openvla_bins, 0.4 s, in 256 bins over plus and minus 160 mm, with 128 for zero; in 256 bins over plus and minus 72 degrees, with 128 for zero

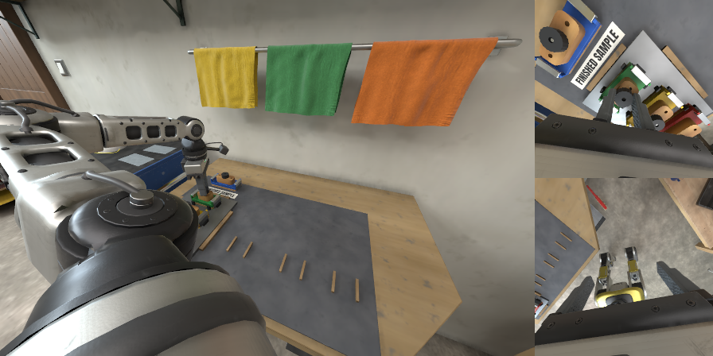R 255 146 48, 0 84 54, 56 44 -70, 110. L -216 37 609, 0 84 54, 12 53 -84, 28. Base. Head 56 32. Camera 431, 0 -84 -54

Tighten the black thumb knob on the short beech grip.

128 128 128 128 128 128 255 128 128 128 128 200 174 53 128 128 128 128 128
